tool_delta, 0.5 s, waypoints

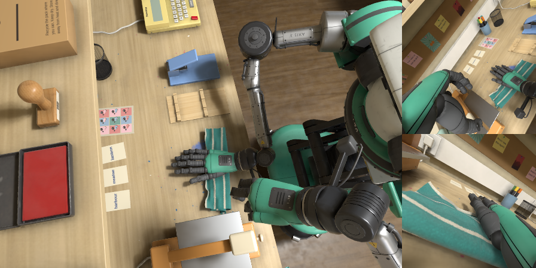R 1 931 198, -50 85 -15, -87 -49 9, 30, tips 55 104 75, 27 144 97, 4 153 102, -18 145 98, -40 123 85. L 122 603 84, 0 100 0, 96 0 -28, 60, tips 15 -9 124, 24 -84 125, 6 -84 125, -10 -41 66, -21 -39 59. Base. Camera 1651, 0 94 35, 100 0 0

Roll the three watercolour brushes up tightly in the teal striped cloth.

R499493500499500500499t500500500i500500500m500500500r500500501l500500501 L500499501500500500501t500500500i500500500m500500500r500500500l500500500 B500500500
